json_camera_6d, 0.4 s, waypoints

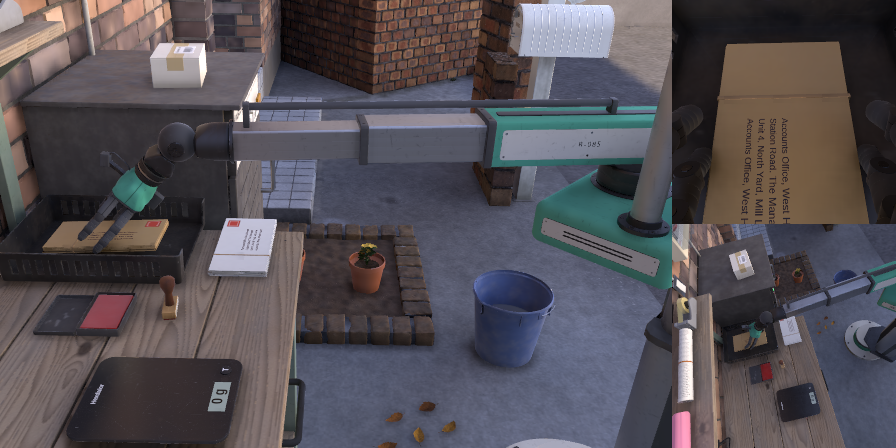R -470 2 1303, -70 64 33, 0 -46 89, 110, tips 18 -62 146, 18 63 146, -18 63 150, -18 -63 150. Camera 674, 2 -89 -46
{"arm": {"position": [-0.470, 0.002, 1.303], "rotation": [-0.716, -0.619, -0.324, -0.001, -0.462, 0.887], "gripper": 0.110, "thumb": [0.018, -0.062, 0.146], "index": [0.018, 0.063, 0.146], "middle": [-0.018, 0.063, 0.150], "ring": [-0.018, -0.063, 0.150]}}

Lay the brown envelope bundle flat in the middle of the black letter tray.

{"arm": {"position": [-0.470, 0.024, 1.315], "rotation": [-0.700, -0.632, -0.331, -0.001, -0.463, 0.887], "gripper": 0.110, "thumb": [0.018, -0.062, 0.146], "index": [0.018, 0.064, 0.146], "middle": [-0.018, 0.050, 0.153], "ring": [-0.018, -0.049, 0.153]}}
